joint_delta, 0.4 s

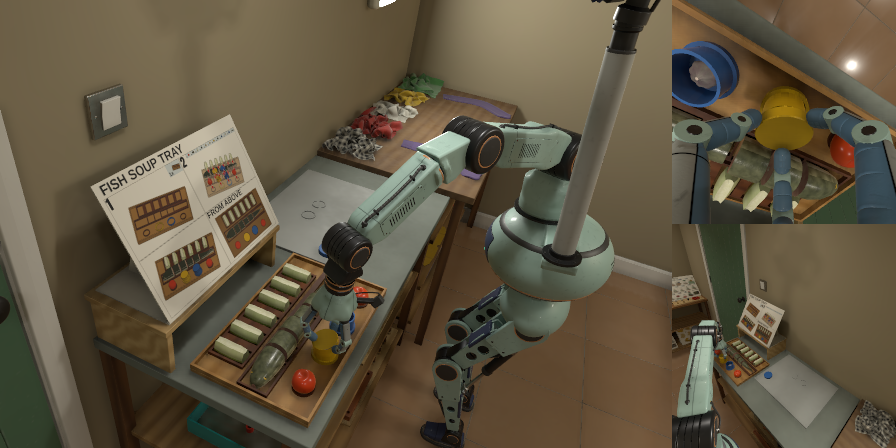R joints -59 67 51 -10 57 -24, 334 589 66, 5 1 -100, 2 100 1, 46, tips 0 -32 146, 28 16 146, -26 13 145. Torso joints 291. Base. Camera 95 1321 885, 27 -78 -56, -91 -40 11

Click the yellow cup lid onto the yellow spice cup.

R500506493501503500484t501511497i488487495m504499499 B500500500
